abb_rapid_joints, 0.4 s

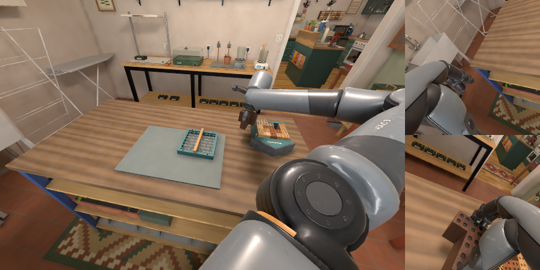R joints 100 128 -118 116 59 -63 91, 420 -626 156, 9 4 -100, 30 -95 -1, 84, tips 17 -3 125, 28 97 125, 6 97 125, -14 43 57. L joints 44 70 -9 125 68 -101 48, 535 283 307, 0 0 -100, -100 0 0, 96, tips 17 13 122, 29 -106 123, 6 -107 125, -18 -107 121. Torso joints 632. Base. Head -42 40. Camera 113 -36 539, 56 -52 -64, -67 -74 1
T_ROB_R: MoveAbsJ [100.0,128.2,-117.7,115.7,59.1,-63.5,90.8], vmax, fine, tool0;
T_ROB_R: g_MoveTo 84.0;
T_ROB_R: Set_thumb [16.6,-3.4,124.6];
T_ROB_R: Set_index [28.2,97.2,125.3];
T_ROB_R: Set_middle [5.6,97.0,124.7];
T_ROB_R: Set_ring [-13.6,43.0,56.5];
T_ROB_L: MoveAbsJ [44.3,69.9,-9.5,125.1,68.1,-101.4,47.5], vmax, fine, tool0;
T_ROB_L: g_MoveTo 96.0;
T_ROB_L: Set_thumb [16.9,12.6,122.0];
T_ROB_L: Set_index [29.1,-106.0,123.5];
T_ROB_L: Set_middle [5.6,-106.9,124.6];
T_ROB_L: Set_ring [-18.0,-107.0,121.0];
Set_torso [632.1];
Set_base [0.0,0.0,0.0];
Set_head [-42.2,40.4];

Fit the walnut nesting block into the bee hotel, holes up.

T_ROB_R: MoveAbsJ [100.4,136.1,-118.9,102.9,70.7,-48.4,57.7], vmax, fine, tool0;
T_ROB_R: g_MoveTo 69.0;
T_ROB_R: Set_thumb [19.7,34.8,125.6];
T_ROB_R: Set_index [26.2,76.1,127.1];
T_ROB_R: Set_middle [5.6,76.3,123.5];
T_ROB_R: Set_ring [-13.5,43.2,56.6];
T_ROB_L: MoveAbsJ [44.1,69.9,-9.5,125.2,68.0,-101.2,47.5], vmax, fine, tool0;
Set_torso [633.1];
Set_head [-42.1,40.4];
